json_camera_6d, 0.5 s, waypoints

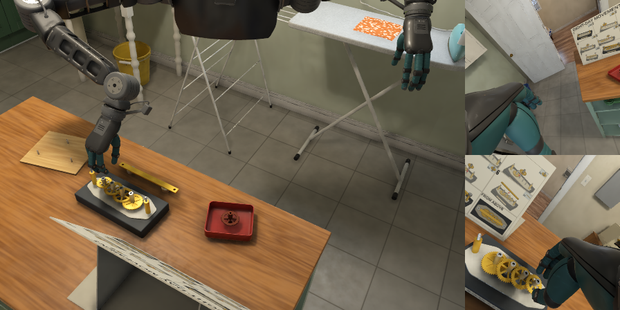R -344 27 1104, -7 72 69, -51 56 -65, 25, tips 15 26 124, 24 67 126, 6 67 126, -10 40 66. L 434 -211 1026, -3 73 68, 3 -68 73, 96, tips 15 12 123, 21 -106 124, 4 -106 125, -13 -107 122. Base. Camera 906, 3 -73 -68
{"right": {"position": [-0.344, 0.027, 1.104], "rotation": [0.855, 0.398, -0.333, -0.514, 0.564, -0.646], "gripper": 0.025, "thumb": [0.015, 0.026, 0.124], "index": [0.024, 0.067, 0.126], "middle": [0.006, 0.067, 0.126], "ring": [-0.010, 0.040, 0.066]}, "left": {"position": [0.434, -0.211, 1.026], "rotation": [-0.999, -0.047, 0.001, 0.033, -0.679, 0.733], "gripper": 0.096, "thumb": [0.015, 0.012, 0.123], "index": [0.021, -0.106, 0.124], "middle": [0.004, -0.106, 0.125], "ring": [-0.013, -0.107, 0.122]}, "base": [0.000, 0.000, 0.000]}

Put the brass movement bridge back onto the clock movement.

{"right": {"position": [-0.264, 0.015, 1.167], "rotation": [0.864, 0.366, -0.345, -0.501, 0.575, -0.646], "gripper": 0.030, "thumb": [0.015, 0.024, 0.124], "index": [0.023, 0.069, 0.126], "middle": [0.006, 0.070, 0.126], "ring": [-0.010, 0.040, 0.066]}, "left": {"position": [0.434, -0.211, 1.026], "rotation": [-0.999, -0.046, 0.002, 0.033, -0.679, 0.733], "gripper": 0.096, "thumb": [0.015, 0.012, 0.123], "index": [0.021, -0.106, 0.124], "middle": [0.004, -0.106, 0.125], "ring": [-0.013, -0.107, 0.122]}, "base": [0.000, 0.000, 0.000]}
